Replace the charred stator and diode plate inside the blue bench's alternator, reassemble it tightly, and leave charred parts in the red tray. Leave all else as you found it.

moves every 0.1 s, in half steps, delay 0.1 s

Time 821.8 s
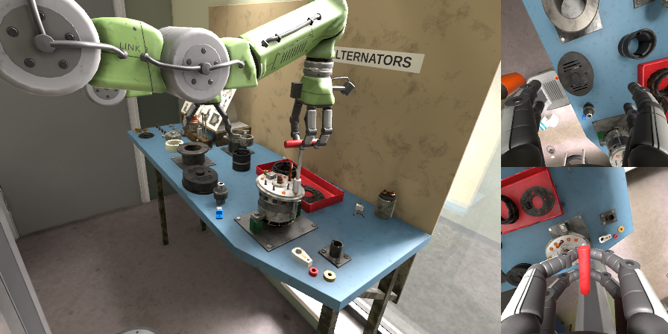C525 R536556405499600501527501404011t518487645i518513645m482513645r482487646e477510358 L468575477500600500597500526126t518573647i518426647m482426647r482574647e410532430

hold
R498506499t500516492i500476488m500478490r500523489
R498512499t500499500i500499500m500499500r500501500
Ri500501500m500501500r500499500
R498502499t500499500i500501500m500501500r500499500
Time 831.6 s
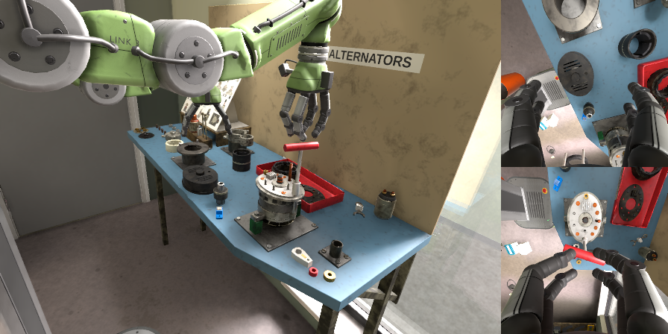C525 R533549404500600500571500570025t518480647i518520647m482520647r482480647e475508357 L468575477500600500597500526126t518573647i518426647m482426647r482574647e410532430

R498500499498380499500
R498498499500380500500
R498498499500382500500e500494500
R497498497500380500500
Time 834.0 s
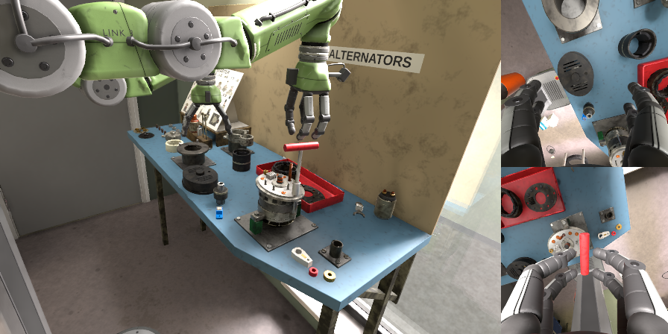C525 R533549404500600500531500405025t518480647i518520647m482520647r482480647e475503356 L468575477500600500597500526126t518573647i518426647m482426647r482574647e410532430

R498540499501512498500
R498534499500528500500
R498520499500562500500
R498508499500594500500
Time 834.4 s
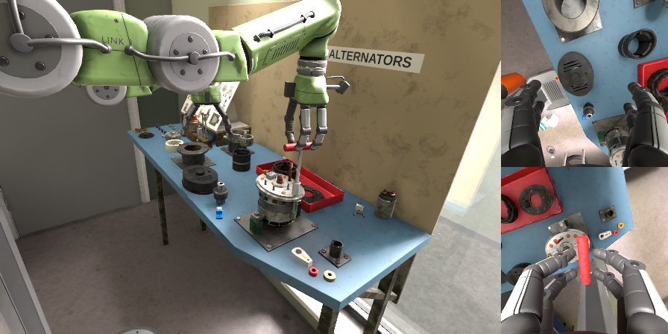C525 R533556404500600500521500402025t518480647i518520647m482520647r482480647e474508356 L468575477500600500597500526126t518573647i518426647m482426647r482574647e410532430

R498500499500612500500
R497500497500616500500
R498498499500616500500t501500500
R498498499500616500500
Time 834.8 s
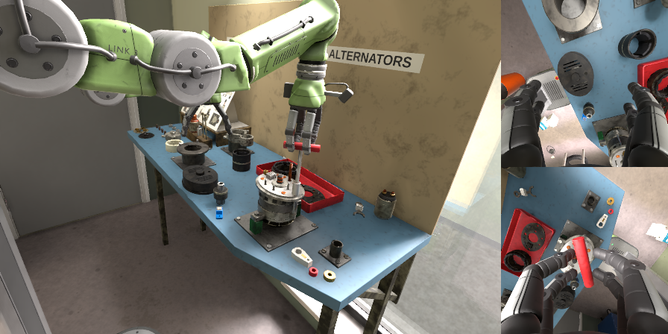C525 R533557404500600500450500414025t518480647i518520647m482520647r482480647e475512356 L468575477500600500597500526126t518573647i518426647m482426647r482574647e410532430

R498498499500618500500
R498498499500618500500
R498500499500618500500e503512503
R498500499500618500500
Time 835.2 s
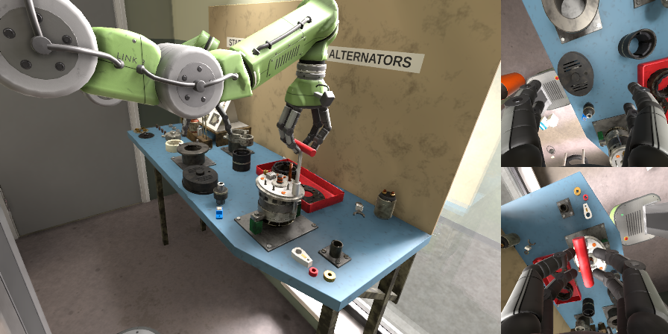C525 R533557404500600500402500480025t519480647i518520647m482520647r482480647e476516357 L468575477500600500597500526126t518573647i518426647m482426647r482574647e410532430

R497498497500618500500e502504501
R498498499501616498500e500498500
R498498499503616500500
R498500499502618501500e503502503
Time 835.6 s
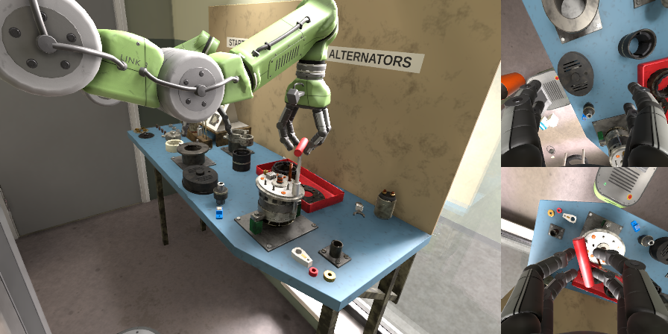C525 R533557404501600500420501560025t519480647i518520647m482520647r482480647e476517357 L468575477500600500597500526126t518573647i518426647m482426647r482574647e410532430

R500498497502618501500e503498503
R500498497500618500500t499500500e503496503
R497500497500618500500e503500503
R498498499500618500500e503500503
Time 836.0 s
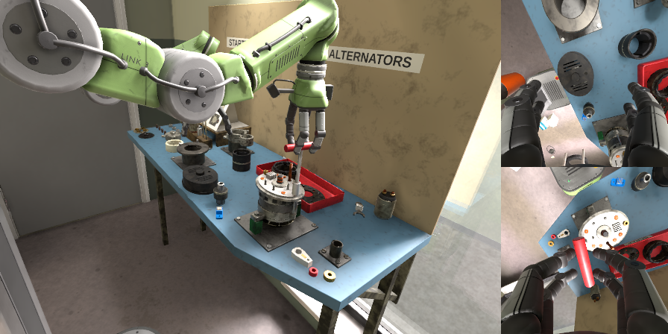C525 R533557404500600500492500600025t519480647i518520647m482520647r482480647e476518357 L468575477500600500597500526126t518573647i518426647m482426647r482574647e410532430

R498498499500618500500m500499499e503500503
R498498499503618500500e502500501
R498498499503618500500e500498500
R498498496500614500500t501501500
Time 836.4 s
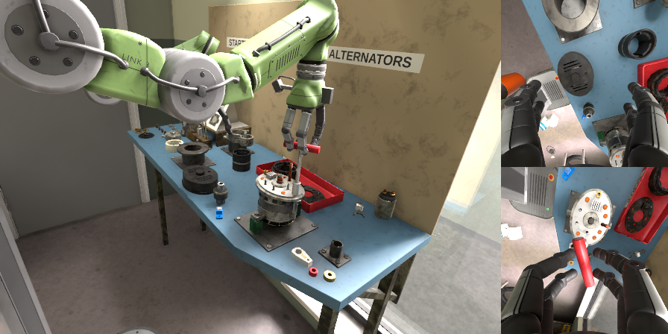C525 R533557404500600500569500572025t518479647i518520647m482520646r482480647e476518357 L468575477500600500597500526126t518573647i518426647m482426647r482574647e410532430

R497500497500592500500
R498498499501564498500
R498494499500514500500
R498486499500472500500e500478500
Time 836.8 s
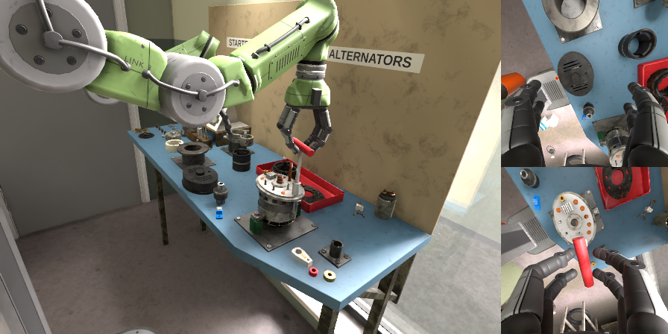C525 R533557404501600500599499514025t519480647i518520647m482520646r482480647e476519357 L468575477500600500597500526126t518573647i518426647m482426647r482574647e410532430

R498464499500462500500e500458500 Le503506503
R497448497500466500500m500500501e500442500
R497460497500438500500e498446499
R497482497500402500500e497462497
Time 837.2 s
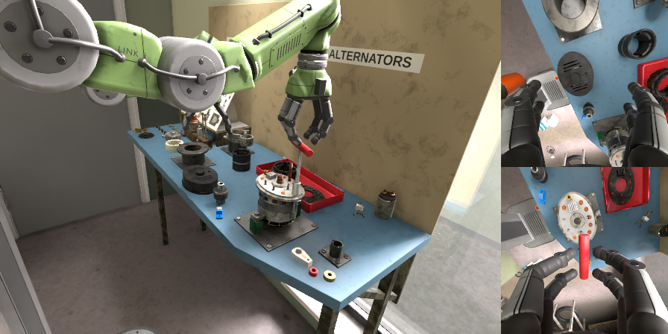C525 R533551404500600500594500534024t519480647i518520647m482520646r482480647e476512357 L468575477500600500597500526126t518573647i518426647m482426647r482574647e410532430

R498498499500382500500e497474497
R498500499500380500500
R498500499498378499500
R498498499498378499500
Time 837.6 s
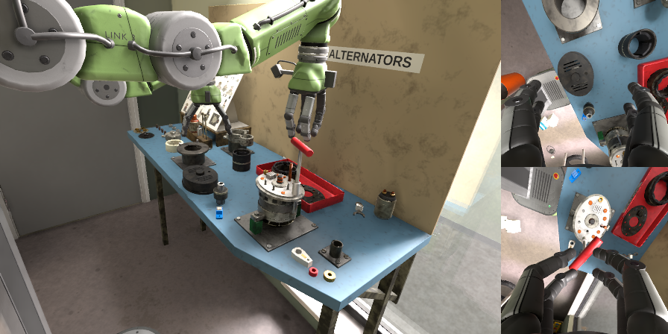C525 R533549404500600500544500590024t519480647i518520647m482520647r482480647e475505356 L468575477500600500597500526126t518573647i518426647m482426647r482574647e410532430

R498498499500378500500e502492501
R498498499500378500500
R498500499500378500500e502500501
R498498499498378499500e503502503
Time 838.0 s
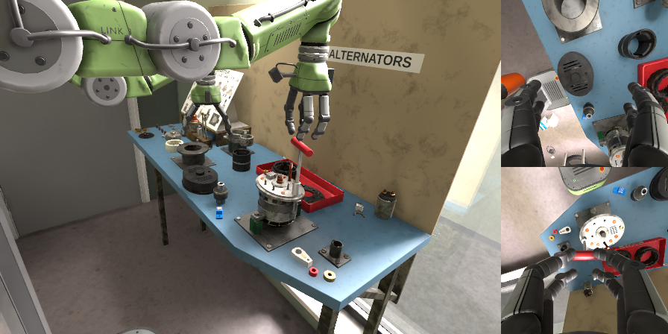C525 R533549404500600500459500591024t519480647i518520647m482520647r482480647e474503356 L468575477500600500597500526126t518573647i518426647m482426647r482574647e410533430

R498498499498378499500e503504503
R498498499500376500500e502502501
R497498497500376500500
R498498496500378500500e502496501
